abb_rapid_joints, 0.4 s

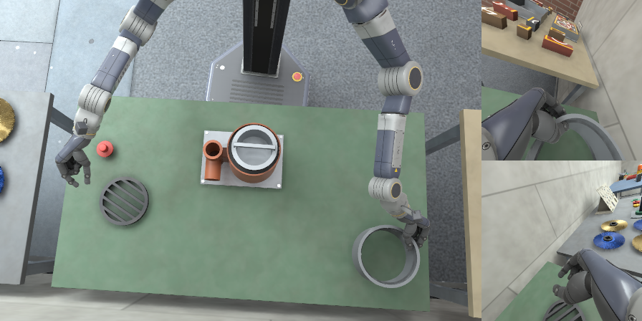R joints 66 36 -53 87 15 -47 82, 622 -441 219, 76 31 -58, 37 -93 0, 6, tips 15 31 125, 15 62 125, 6 44 75, -10 40 66, -22 39 60. L joints 46 54 -72 45 -2 -52 158, 671 534 95, 82 14 -56, 32 -91 25, 4, tips 14 -36 124, 20 -53 125, 4 -57 126, -12 -57 121, -28 -51 109. Torso joints 588. Base. Camera 714 33 1308, -19 -4 -98, -13 99 -1
T_ROB_R: MoveAbsJ [66.3,36.1,-53.3,86.8,15.5,-46.6,82.3], vmax, fine, tool0;
T_ROB_R: g_MoveTo 6.5;
T_ROB_R: Set_thumb [15.0,31.3,124.6];
T_ROB_R: Set_index [15.4,61.9,125.4];
T_ROB_R: Set_middle [6.2,43.7,74.6];
T_ROB_R: Set_ring [-9.8,39.9,66.1];
T_ROB_R: Set_little [-21.6,39.2,60.0];
T_ROB_L: MoveAbsJ [46.1,54.3,-71.5,44.6,-1.9,-51.7,158.4], vmax, fine, tool0;
T_ROB_L: g_MoveTo 3.8;
T_ROB_L: Set_thumb [14.1,-35.9,123.6];
T_ROB_L: Set_index [20.4,-53.0,124.8];
T_ROB_L: Set_middle [4.1,-56.5,125.5];
T_ROB_L: Set_ring [-12.4,-57.4,121.0];
T_ROB_L: Set_little [-27.9,-51.4,109.1];
Set_torso [587.9];
Set_base [0.0,0.0,0.0];

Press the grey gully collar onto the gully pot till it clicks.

T_ROB_R: MoveAbsJ [66.9,36.0,-53.4,87.1,16.0,-46.5,81.8], vmax, fine, tool0;
T_ROB_R: Set_thumb [15.1,31.4,124.6];
T_ROB_R: Set_index [15.2,62.5,125.5];
T_ROB_R: Set_middle [6.2,43.8,73.9];
T_ROB_R: Set_ring [-9.9,39.9,66.1];
T_ROB_R: Set_little [-21.5,39.2,60.1];
T_ROB_L: MoveAbsJ [47.1,54.0,-71.5,46.5,-1.8,-52.5,158.2], vmax, fine, tool0;
T_ROB_L: g_MoveTo 0.0;
T_ROB_L: Set_thumb [23.6,-80.0,96.6];
T_ROB_L: Set_index [19.4,-29.3,112.1];
T_ROB_L: Set_middle [4.8,-42.1,117.6];
T_ROB_L: Set_ring [-11.8,-51.8,118.9];
T_ROB_L: Set_little [-26.8,-49.6,108.4];
Set_base [-34.5,-47.4,5.2];
